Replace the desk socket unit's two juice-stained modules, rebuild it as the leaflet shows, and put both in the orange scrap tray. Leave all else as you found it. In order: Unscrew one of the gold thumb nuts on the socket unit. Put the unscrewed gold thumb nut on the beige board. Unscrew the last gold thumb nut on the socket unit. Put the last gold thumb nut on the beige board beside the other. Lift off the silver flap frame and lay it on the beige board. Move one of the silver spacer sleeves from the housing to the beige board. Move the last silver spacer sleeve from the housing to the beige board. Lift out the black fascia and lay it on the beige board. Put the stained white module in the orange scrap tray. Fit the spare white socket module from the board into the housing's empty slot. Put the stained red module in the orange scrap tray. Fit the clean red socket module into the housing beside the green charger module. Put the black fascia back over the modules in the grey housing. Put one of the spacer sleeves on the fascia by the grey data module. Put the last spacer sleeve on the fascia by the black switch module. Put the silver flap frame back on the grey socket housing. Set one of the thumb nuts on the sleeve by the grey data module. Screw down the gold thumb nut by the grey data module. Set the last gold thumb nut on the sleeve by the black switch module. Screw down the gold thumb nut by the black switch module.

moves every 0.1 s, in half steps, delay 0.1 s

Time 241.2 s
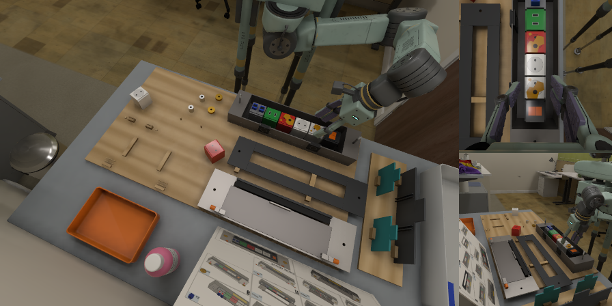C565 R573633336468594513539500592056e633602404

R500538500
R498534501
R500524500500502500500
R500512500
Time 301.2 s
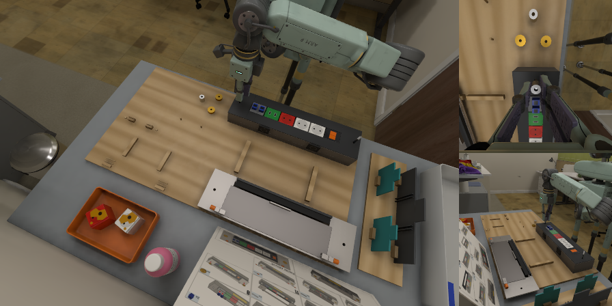C565 R513629361500600500539500592015e600591350

R499502503
R501506502
R500508500
R500510500
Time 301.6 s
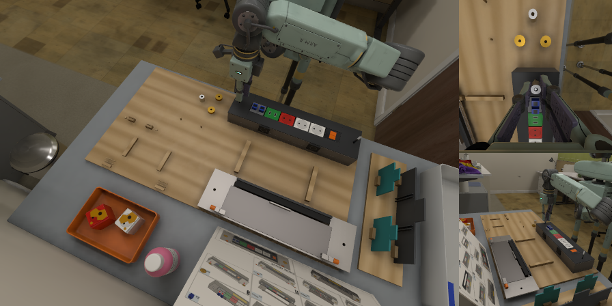C565 R513629361500600500539500592015e600591350

R500512500
R500512500
R500512500
R500512500
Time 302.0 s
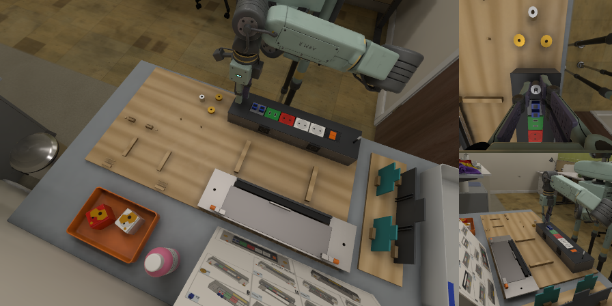C565 R513632361500600500539500592015e600592350

R500512500
R500508500
R500506500
hold
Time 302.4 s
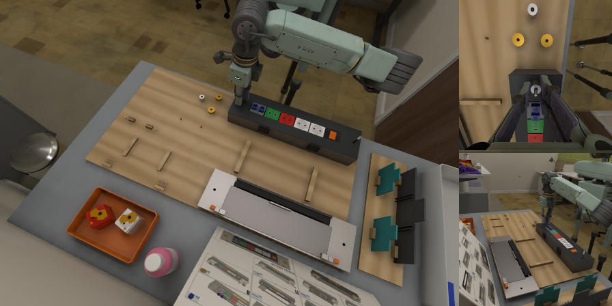C565 R513634361500600500539500592015e600593350

hold
R500502500500500500515
hold
hold
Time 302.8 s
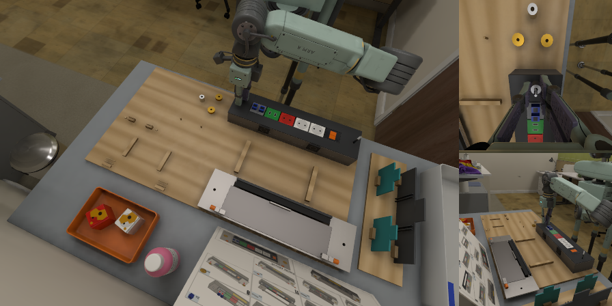C565 R513634361500600500539500592018e600593350

hold
hold
hold
R500482500
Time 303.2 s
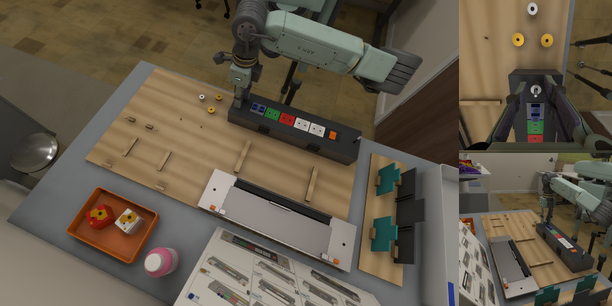C565 R513634361500600500539500592030e600593350

R498466501
R488452502
R476452509
R451466518
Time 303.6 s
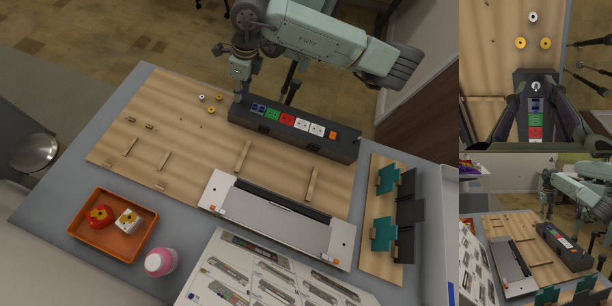C565 R511627361500600500539500592030e599590350

R431488526
R417516529
R413536531e405494453
R417546529e401516448
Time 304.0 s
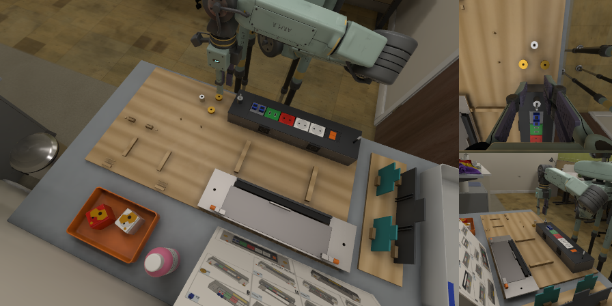C565 R497626367501600500539500592030e585581346

R421548528e398534447
R440542523e422528463
R459536516e452518480
R481526507e480508493
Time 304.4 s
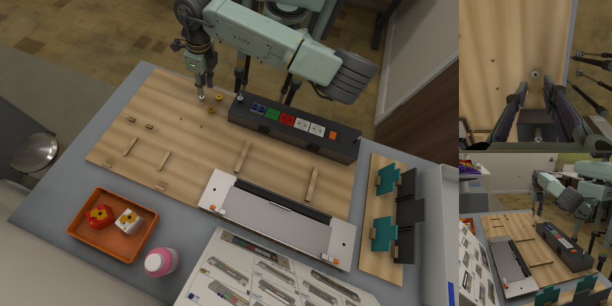C565 R483635372501600500539500592030e565585336

R494518502e496508495
R500510500
hold
hold
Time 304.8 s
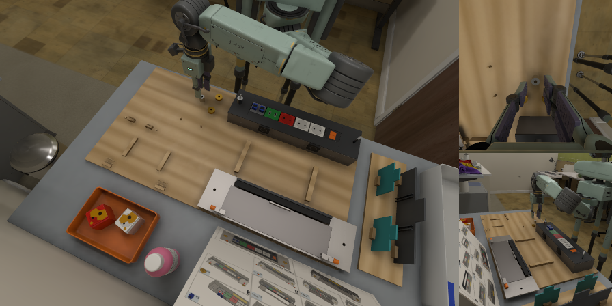C565 R481638372500600500539500592030e563586335

R500500500
hold
hold
R500508500
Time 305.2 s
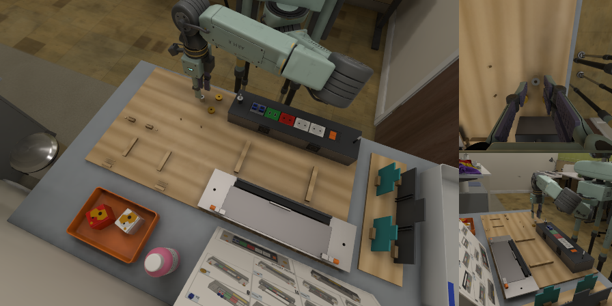C565 R481638372500600500539500592030e563587335

R500518500
R500530500
R500536500
R499532498
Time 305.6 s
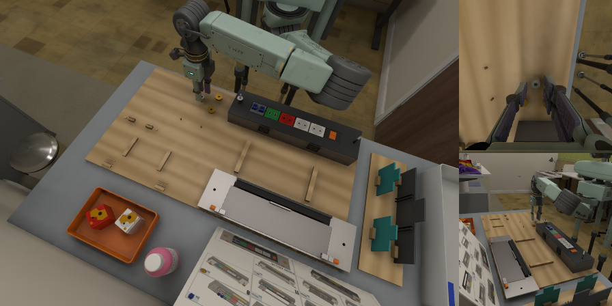C565 R481643372500600500539500592030e563588334

R500524500
R500512500
hold
hold
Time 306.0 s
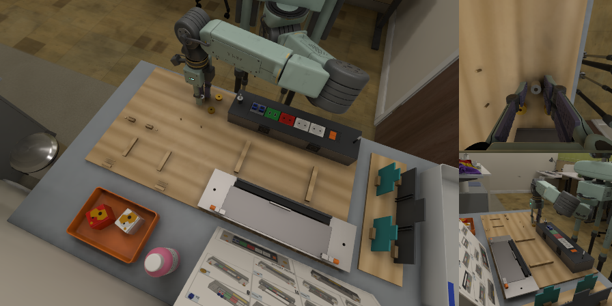C565 R481647372500600500539500592030e562590333

R500500500500500500480
hold
hold
hold
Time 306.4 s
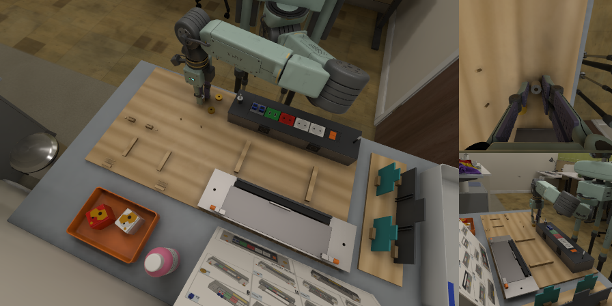C565 R481647372500600500539500592020e563590333

hold
hold
R500500500500500500494
hold
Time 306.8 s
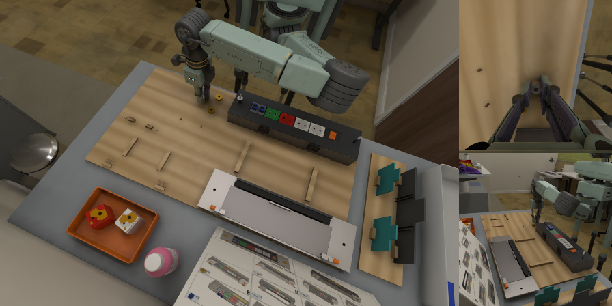C565 R481647372500600500539500592015e563590333

hold
hold
hold
R500492500
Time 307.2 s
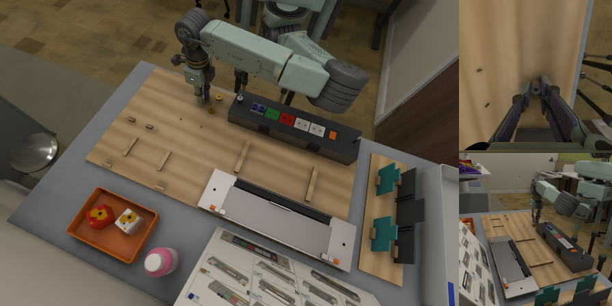C565 R481647372500600500539500592015e563590333

R504482499
R519462493
R536446486
R557436476
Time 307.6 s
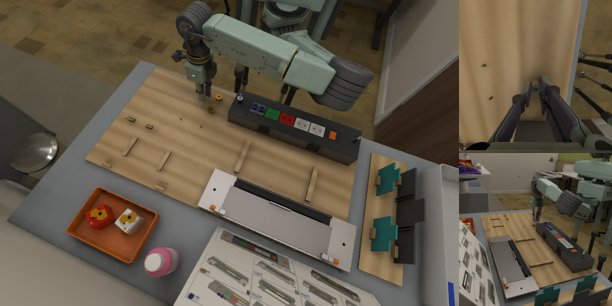C565 R484642371500600500539500592015e565589334

R570432471
R576432469
R580432468
R585444465e585504543
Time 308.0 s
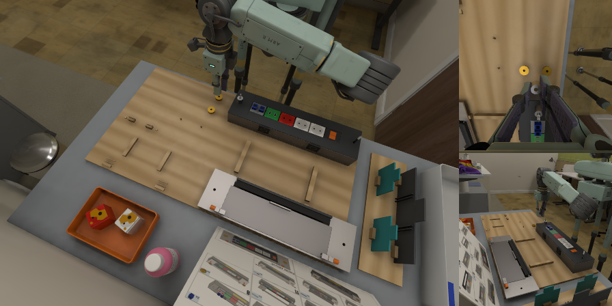C565 R498627365499600500539500592015e580589339

R591462463e591496560
R598478460e606490582
R600488460e605488597
R602494459e599494602
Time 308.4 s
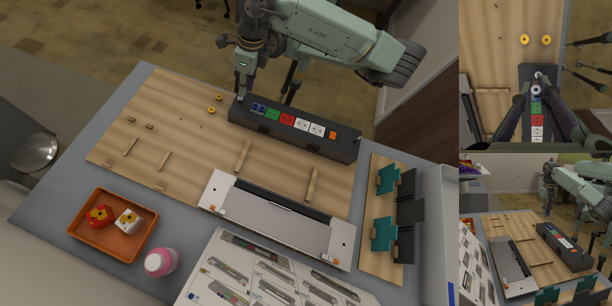C565 R517620357499600500539500592015e600589351

R600494460e583492605
R604496458e572494605
R604496458e557496600
R600496460e544494594
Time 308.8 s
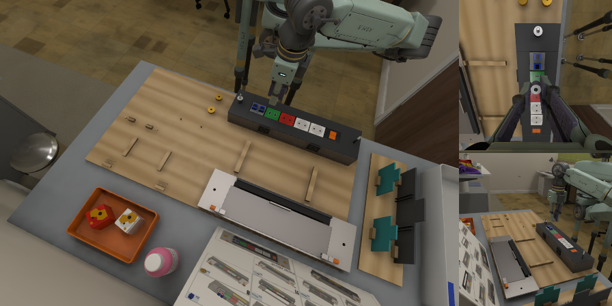C565 R538619349499600500539500592015e618588373

R602494459e536494589
R602494459e524488581
R601494457e519494566
R600496458e510488560
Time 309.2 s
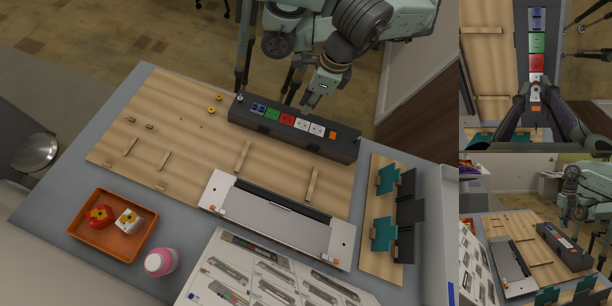C565 R560618340499600501539500592015e626588392

R600496458e509496546
R602496459e508504531
R601498457e502494529
R596508459e502494523
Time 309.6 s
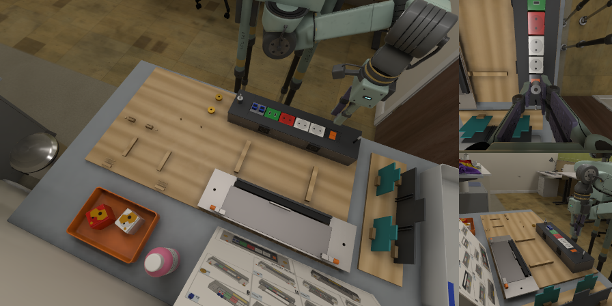C565 R581617332499600501539500592015e629587401

R585516465e506510511
R565526473
R536528482
R515522490
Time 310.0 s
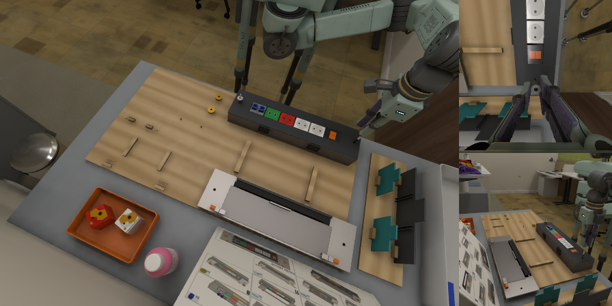C565 R597621326499600500539500592015e630589404

R503516497
R500510500
hold
hold
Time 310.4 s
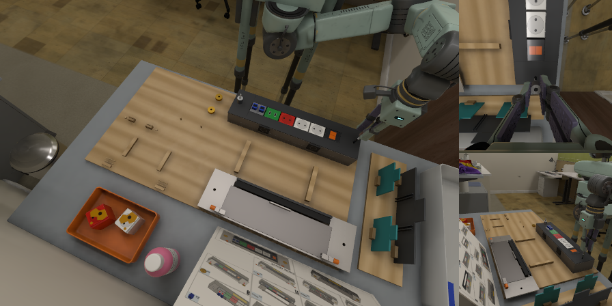C565 R598623325500600500539500592015e630591405

hold
R499502498
R499504498
R500506500
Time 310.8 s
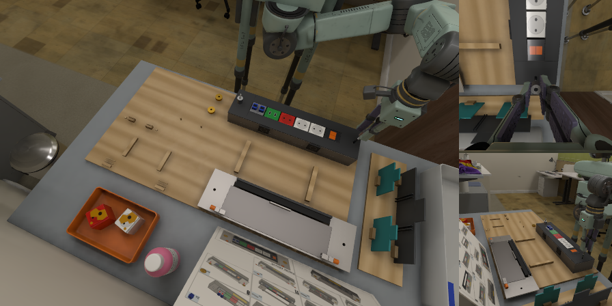C565 R598624325500600500539500592015e630591404

R500508500
R500510500
R500510500
R500508500
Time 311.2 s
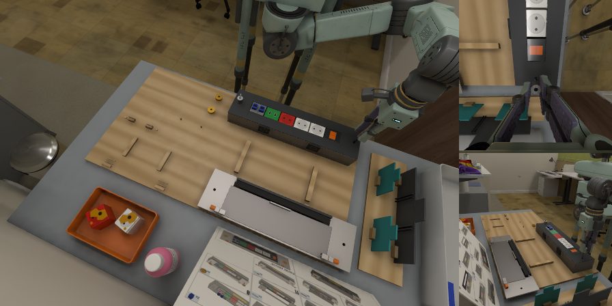C565 R598626325500600500539500592015e631592405

R500508500
R500508500
R499510498
R497508499
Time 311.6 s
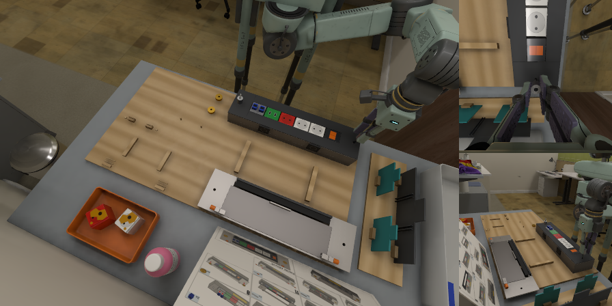C565 R598627325500600500539500592015e631593405

R498504501
R499502503
R501502504
R503502501
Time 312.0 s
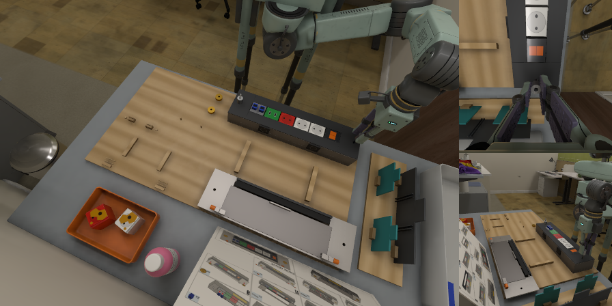C565 R598628325500600500539500592015e631593405

hold
R501504497
hold
R499504498
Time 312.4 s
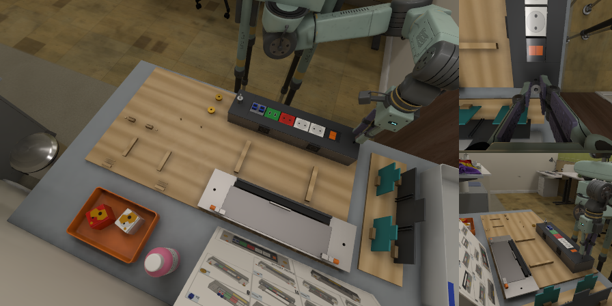C565 R598628325500600500539500592015e631593405

hold
R500502500e500496504
R500506500e497486510
R501508502e495482510
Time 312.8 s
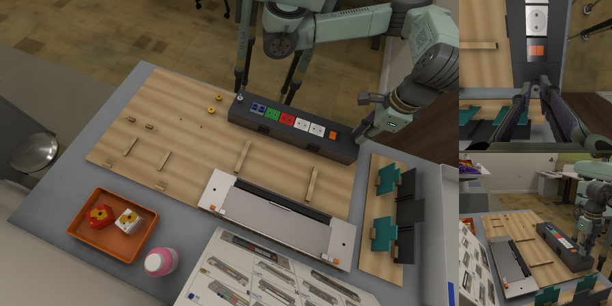C565 R598629325500600500539500592015e631593405

R501510502e495484510
R500510500e497490508
R500510500e500496504
R500512500
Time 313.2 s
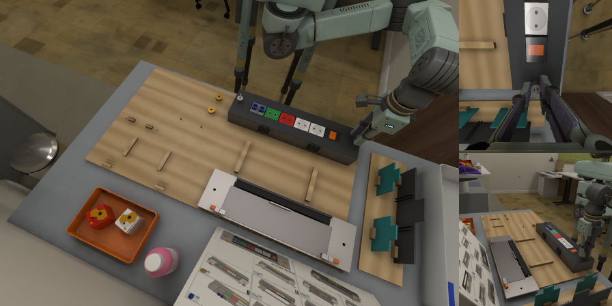C565 R598631325500600500539500592015e630590407

R500512500
R500512500
R500510500
R500508500
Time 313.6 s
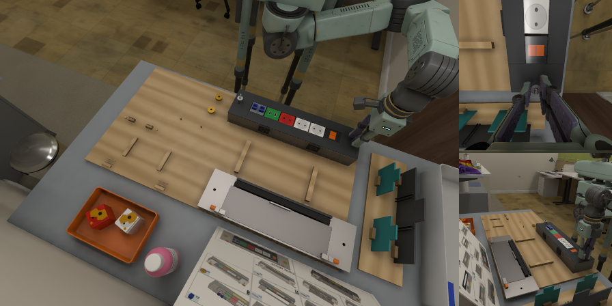C565 R598634325500600500539500592015e631591407

hold
hold
R500502500500500500515
hold
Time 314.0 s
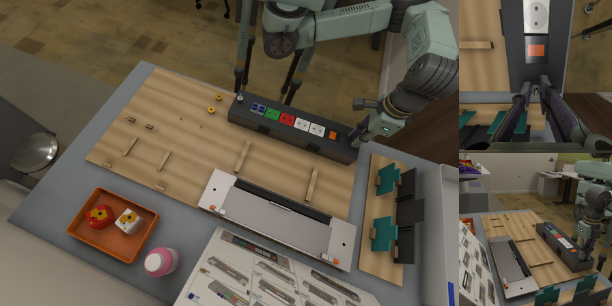C565 R598634325500600500539500592015e631591407

R500500500
hold
hold
hold
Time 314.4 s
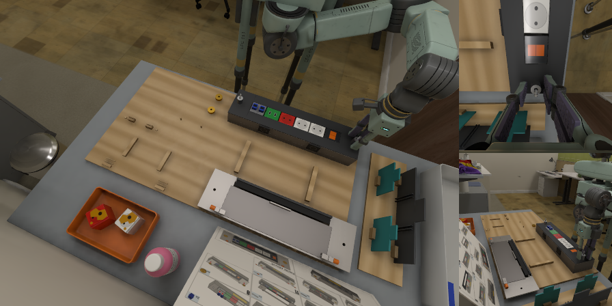C565 R598634325500600500539500592030e631591407

hold
hold
R500484500
R497466499500500500540
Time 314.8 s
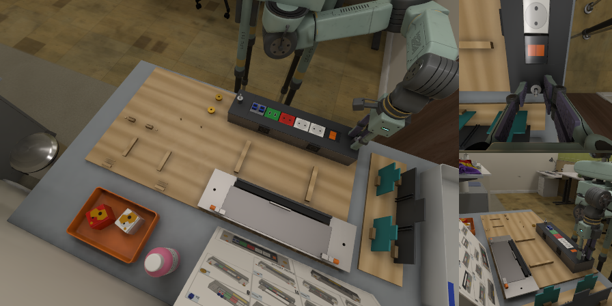C565 R598634325500600500539500592030e631591407

R490452491498500501540
R478450481498500501540
R456460463496500501540
R437478447496500501540
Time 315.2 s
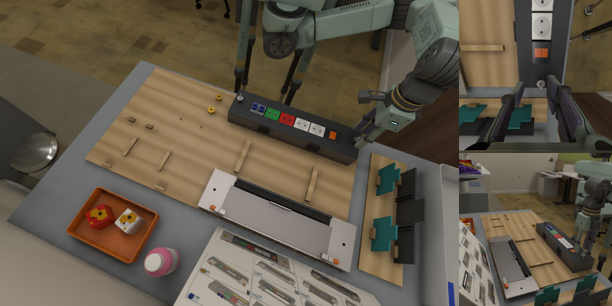C565 R595624322500600499539501592046e629587405

R427498438496500501540
R424512435496500501540e478506421
R425520439494500502540e481526417
R425524437494500502540
